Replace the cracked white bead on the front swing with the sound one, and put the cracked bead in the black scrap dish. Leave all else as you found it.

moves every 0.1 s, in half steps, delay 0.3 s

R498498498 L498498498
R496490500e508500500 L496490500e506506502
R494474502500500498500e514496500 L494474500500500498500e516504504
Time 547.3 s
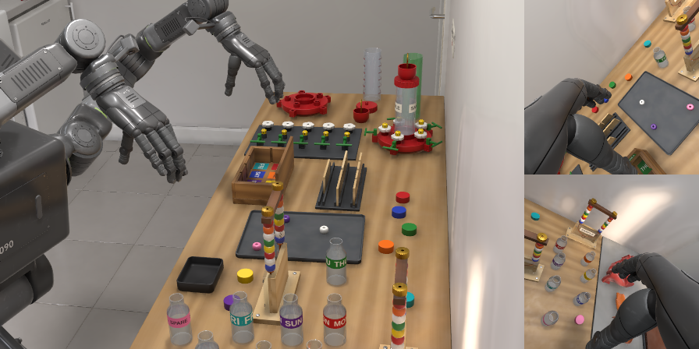C527 R451634524500600500587500451096t515488623i521606624m504606625r487607622l472604602e379606477 L489649639500600500413500549096t515512623i521394624m504394625r487393622l472396602e413640688

R494456502e514486502 L496454500e524494504
R496448500e512478504 L496448500e526482502
R498450498e512474506 L498448498e524476500
R500464496e510476504 L500460496e520478500
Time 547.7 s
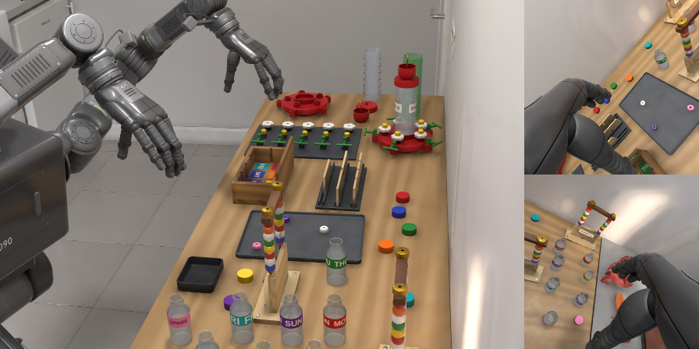C527 R450630524501600500587499451096t515488623i521606624m504606625r487607622l472604602e380606477 L488646639501600500413501549096t515512623i521394624m504394625r487393622l472396602e415641689

R504480494500500502500e510486500 L504478494500500502500e520490500
R504496494e510498500 Le516504498
hold
hold
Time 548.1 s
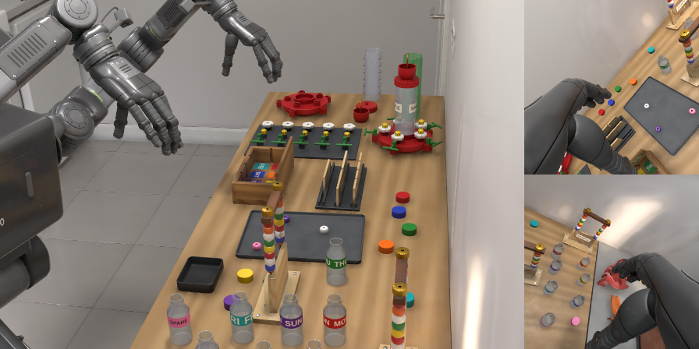C527 R450621524501600500587499451096t515488623i521606624m504606625r487607622l472604602e382601478 L488636639501600500413501549096t515512623i521394624m504394625r487393622l472396602e419636689

hold
hold
B501500501
B506498510
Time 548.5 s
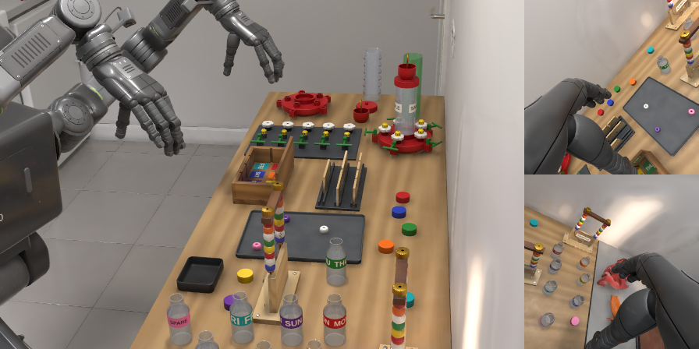C527 R451622524500600500587500451096t515488623i521606624m504606625r487607622l472604602e383601477 L489637639500600500413500549096t515512623i521394624m504394625r487393622l472396602e421637689

L500498498 B515494526
B526490544
B535488558
B541487566
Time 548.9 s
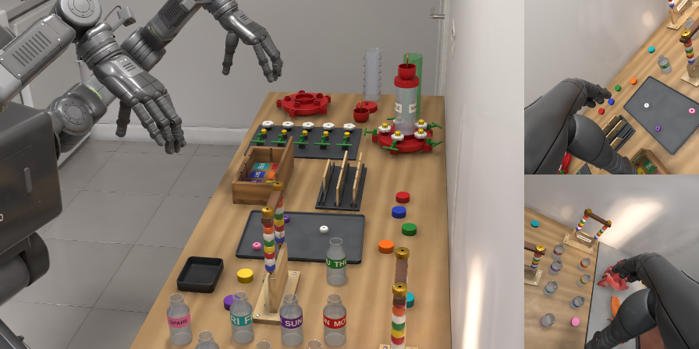C527 R452621525500600500588500452096t515488623i521606624m504606625r487607622l472604602e384601477 L488636641500600499412500547096t515512623i521394624m504394625r487393622l472396602e421637689

B542487567
B539487562
B531489551
B520493535
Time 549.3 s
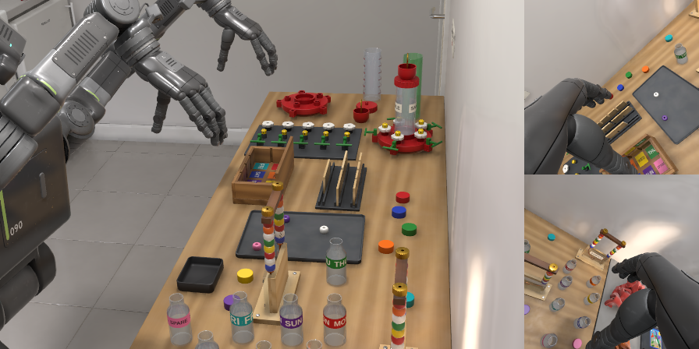C527 R467622529500600500594500465096t515488623i521606624m504606625r487607622l472604602e407601473 L486637649500600500406500534096t515512623i521394624m504394625r487393622l472396602e412636688

B509497516
hold
hold
hold
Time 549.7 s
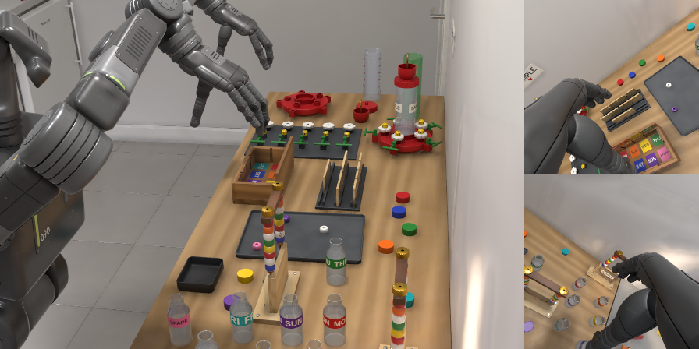C527 R483622537499600500598501480096t515488623i521606624m504606625r487607622l472604602e432601472 L484637658500600500402500519096t515512623i521394624m504394625r487393622l472396602e403637685

hold
hold
hold
hold
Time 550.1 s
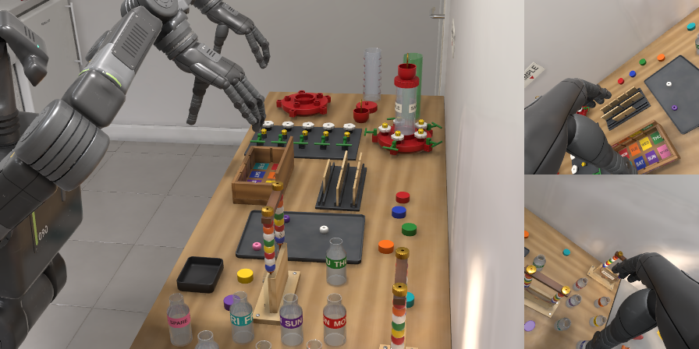C527 R482621538500600500598500481096t515488623i521606624m504606625r487607622l472604602e432601472 L482637659500600499402500519096t515512623i521394624m504394625r487393622l472396602e403637685

hold
hold
Lr500501500
Li501500500m501500500r500518501l500505503
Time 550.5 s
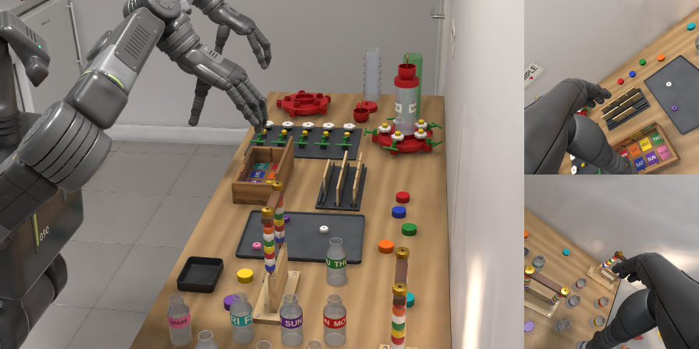C527 R482622538500600500598500480096t515488623i521606624m504606625r487607622l472604602e432601472 L483637658500600500402500519096t515512623i521394624m504394625r487393622l472396602e403637685

Li502500500r501547490l503533506
Li502500500m502500500r502562461l507560489
Lr502544450l507557460
Lr501517458l502529455
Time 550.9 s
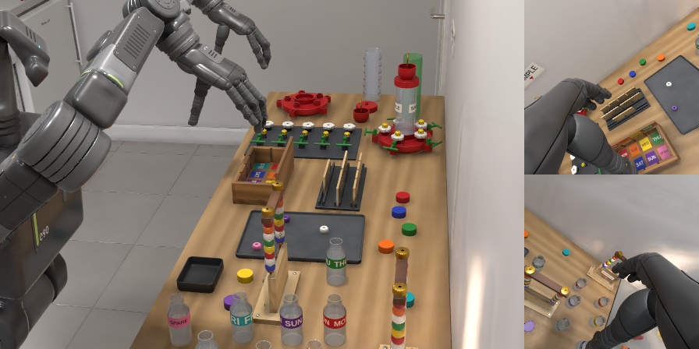C527 R482622538500600500598500480096t515488623i521606624m504606625r487607622l472604602e432601472 L483637659500600500402500519096t515512623i521394624m504394625r487398622l472397603e403637685

Ll501505473
Lr501500493l501499491
R499498496 Ll501500498
R496498480e488494486 Ll501500498
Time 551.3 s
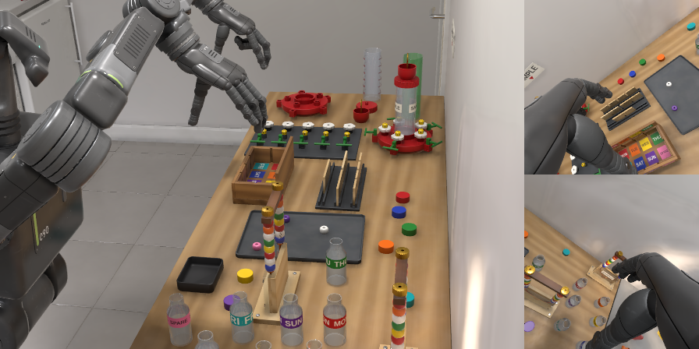C527 R482622538500600500598500480096t515488623i521606624m504606625r487607622l472604602e432601472 L483637659500600500402500519096t515512623i523394624m506394625r489460570l478462567e403637685

R490500459e475488467 Lr500500499l500500498
R485498430e468496443
R479498409e465508426 Ll500500498
R478498394
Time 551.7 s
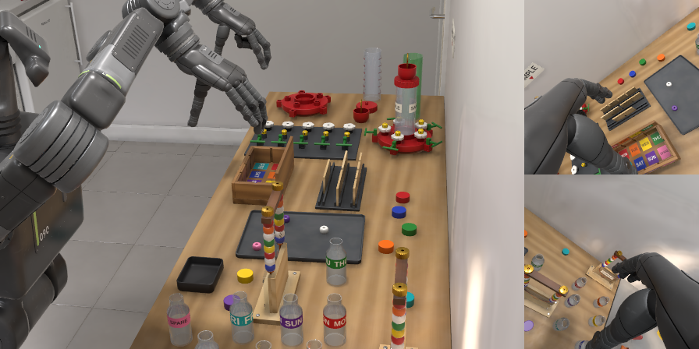C527 R482622536500600500598500481096t515488623i521606624m504606625r487607622l472604602e432601471 L483637659500600499402500519096t515512623i523394624m506394625r490460567l479462562e403637685

R477498389 Ll500499499
R477498389
R477498389
R477498389
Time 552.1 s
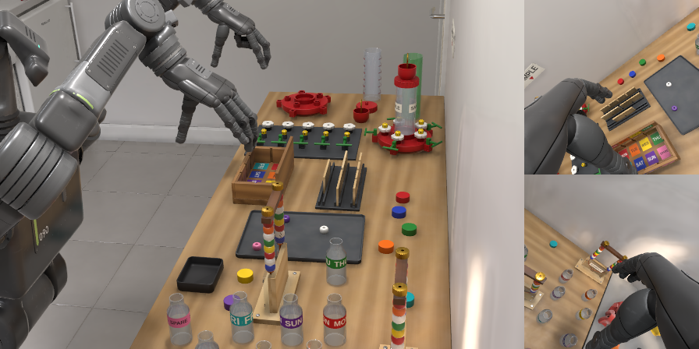C527 R479622520500600500598500481096t515488623i521606624m504606625r487607622l472604602e424602456 L483636658500600499402500519096t515512623i523394624m506394625r490460566l479462560e403637685

R476498391
R477498389
R478500388e442534445
R477500389e440532451
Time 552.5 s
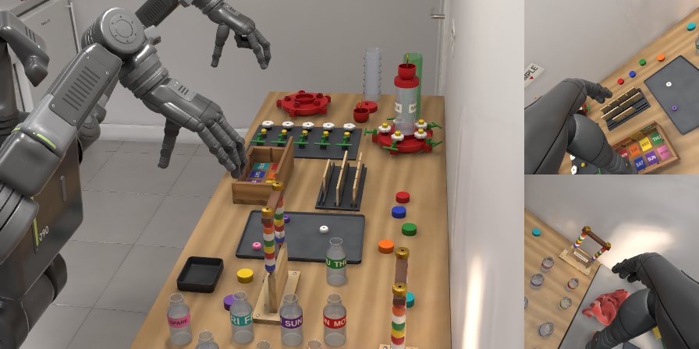C527 R475622498500600500598500481096t515488623i521606624m504606625r487607622l472604602e415609440 L483637658500600499402500519096t515512623i523394624m506394625r490460566l478461560e403637685

R476498391
R479498403
R482500419
R489500442
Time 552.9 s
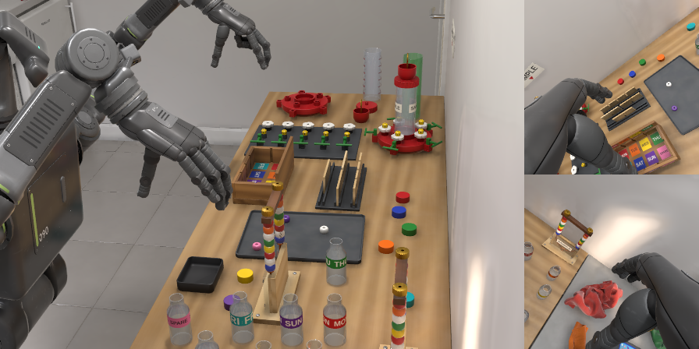C527 R470622475500600500598500481096t515488623i521606624m504606625r487607622l472604602e404616429 L483637658500600499402500519096t515512623i523394624m506394625r490460566l478461560e403637685

R495498465
R499498485
hold
hold
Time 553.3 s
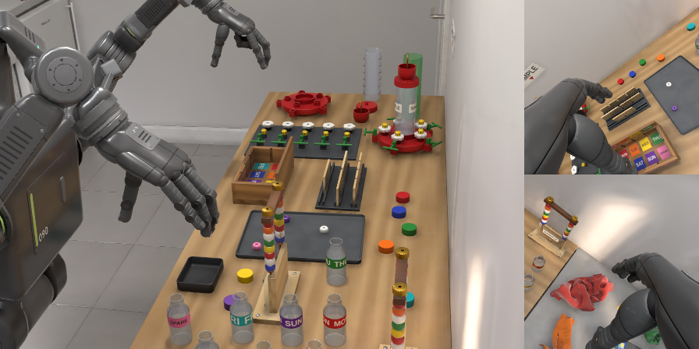C527 R466622458500600500598500481096t515488623i521606624m504606625r487607622l472604602e396622423 L482636658500600500402500519096t515512623i523394624m506394625r490460566l478461560e403637685

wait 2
L501502496
L504506495496502501500
L509512492494502500500
L511516491491502501500e506516502
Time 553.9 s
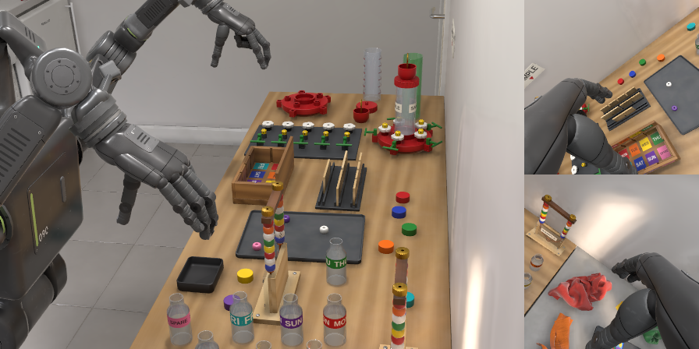C527 R466621457500600500598500481096t515488623i521606624m504606625r487607622l472604602e395622422 L483637658500600500402500519096t515512623i523394624m506394625r490460566l478461560e403637685

L515522486489504501500e510518501
L519524479487506500500e516528501
L524528470485508499500e527534500
L529530463485510501500e532534498
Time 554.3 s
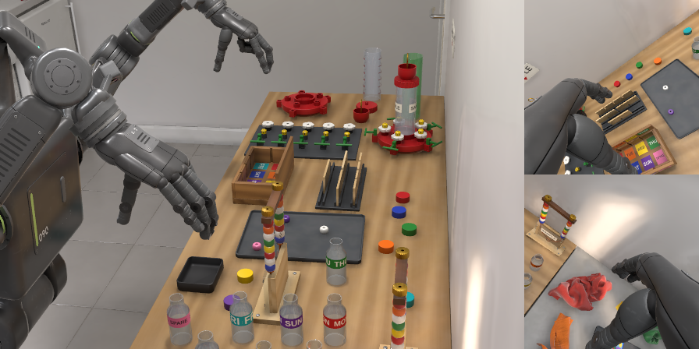C527 R466621457500600500598500481096t515488623i521606624m504606625r487607622l472604602e395622422 L484640657499600495402501520096t515512623i523394624m506394625r490460566l478461560e404640685

L533528452483512501500
L536526442483514501500
Re499500502 L537522430485516501500e552528488
R499500497 L539518420487518502500e559520486
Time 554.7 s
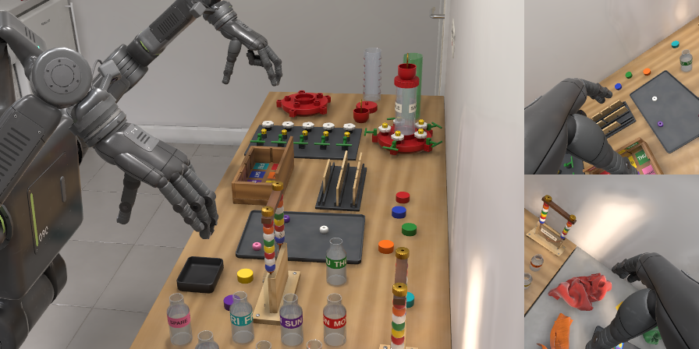C527 R466621457500600500598500481096t515488623i521606624m504606625r487607622l472604602e395622422 L490646650499599484404503526096t515512623i523394624m506394625r490460566l478461560e409646685

L537510407489520501500e561508482
L533506399492520499500e562504476
L526498399494520498500e561494474
L523492396499522497500e560482471
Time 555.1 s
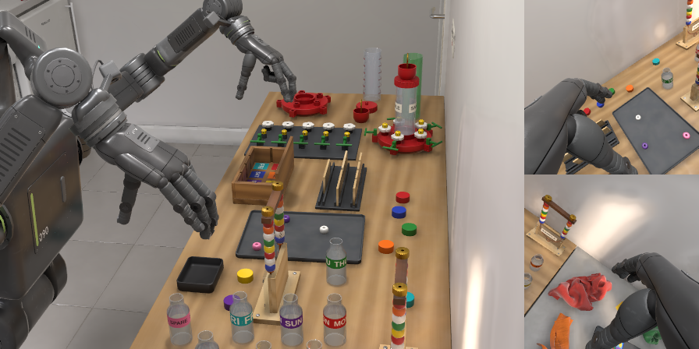C527 R466621457500600500598500481096t515488623i521606624m504606625r487607622l472604602e395622422 L497650636495597474407505537096t515512623i523394624m506394625r490460566l478461560e419651683

L519488397503522497500e556468470
L512486399506520496500e555462465
L508484406508516496500e547456467
Re496498499 L503482415510514495500e538448466
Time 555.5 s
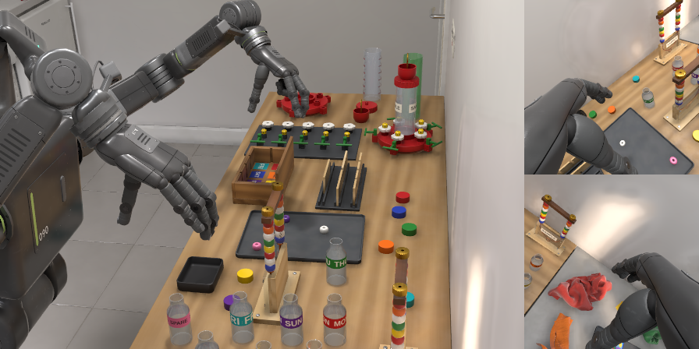C527 R466622457500600500598500480096t515488623i521606624m504606625r487607622l472604602e395622422 L503650615492596473414507551096t515512623i523394624m506394625r490460566l478461560e432650677

L500482422513514494500e529444468
L496484434513510494500e523442468
L497482444513508492500e516442470
L495486456515506492500e511448472
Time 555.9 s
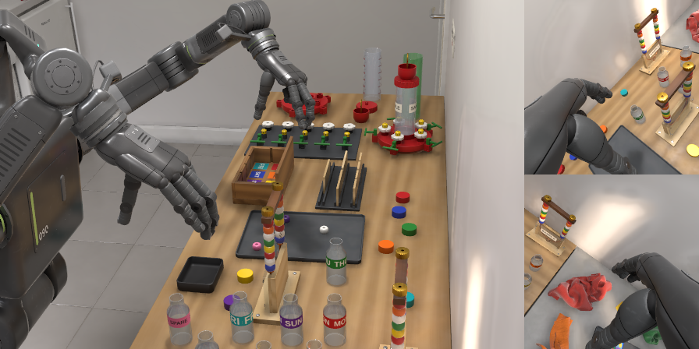C527 R467622457500600500598500481096t515488623i521606624m504606625r487607622l472604602e395622422 L505647596492598481421505561096t515512623i523394624m506394625r490460566l478461560e442641670

L497486465515504494500e506450475
L496486473513502494500e500454479
L498488480510500495500e497458482
L498490487508500494500e496466486
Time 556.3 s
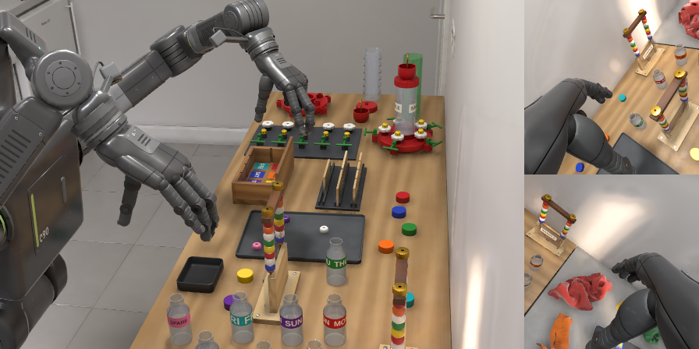C527 R467622457500600500598500481096t515488623i521606624m504606625r487607622l472604602e395622422 L505644586496600491425502566096t515512623i523394624m506394625r490460566l478461560e446630664

L499492491506500496500e495474490
L497494495505500497500e496484494
hold
hold
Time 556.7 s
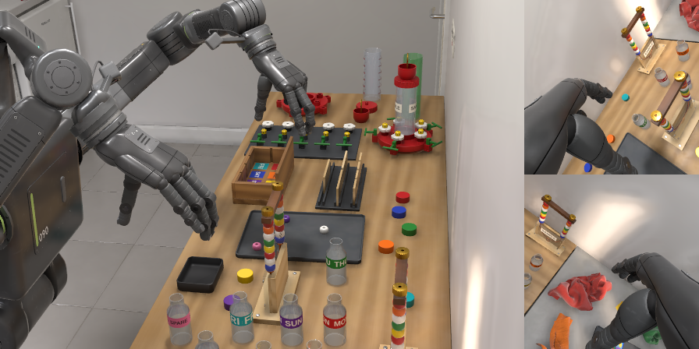C527 R466622457500600500598500481096t515488623i521606624m504606625r487607622l472604602e395622422 L505642582499600498425500566096t515512623i523394624m506394625r490460566l478461560e446621660

hold
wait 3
L496496501
hold
hold
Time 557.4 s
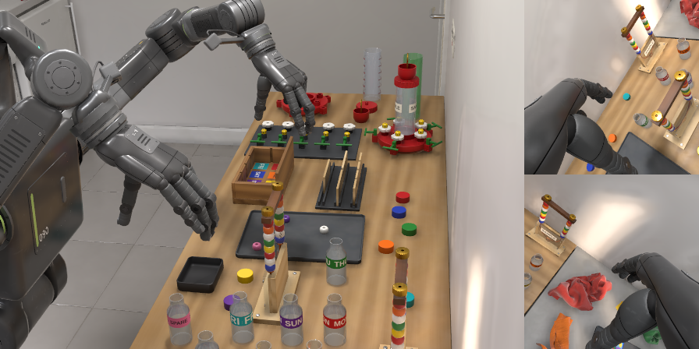C527 R466622457500600500598500481096t515488623i521606624m504606625r487607622l472604602e395622422 L505642582500600500425500566096t515512623i523394624m506394625r490460566l478461560e445619659

hold
L496516492t500495501i500508501m500505500
L495536484t500490501i500514501m500511500
L494556475t500489501i501514501m500512500
L493562470t500487500i501511500m500512500
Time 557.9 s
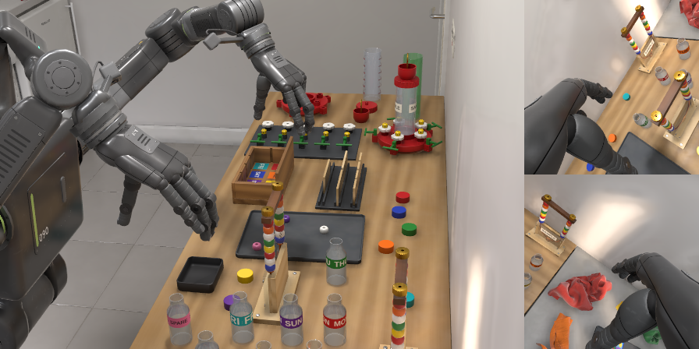C527 R466622457500600500598500481096t515488623i521606624m504606625r487607622l472604602e395622422 L505642582500600500425500566096t515512623i523394624m506394625r490460566l478461560e445618659

L492554474t500488500i500511500m500512500
L494536481499500497500t500488500i500511500m500512500e503502499
L494516492t500487500i500511500m500512500
Lt500488500i500512500m500512500
